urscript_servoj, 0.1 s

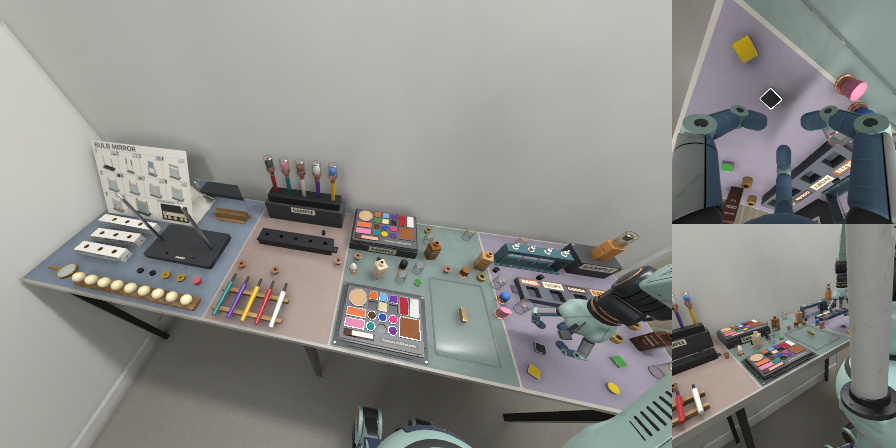R joints 42 31 111 9 34 -54, 330 -312 70, 0 1 -100, 100 8 0, 41, tips 0 -29 133, 25 14 132, -25 14 132. Torso joints 284. Base. Camera 49 224 713, 65 12 -75, 18 -98 0
servoj([0.7333, 0.5390, 1.9295, 0.1638, 0.5946, -0.9491])
rq_move(181)
set_thumb([0.000, -0.029, 0.133])
set_index([0.025, 0.014, 0.132])
set_middle([-0.025, 0.014, 0.132])
set_torso([0.284])
set_base([0.000, 0.000, 0.0000])

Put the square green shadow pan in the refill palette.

servoj([0.8144, 0.6041, 1.8101, 0.1558, 0.6486, -0.9396])
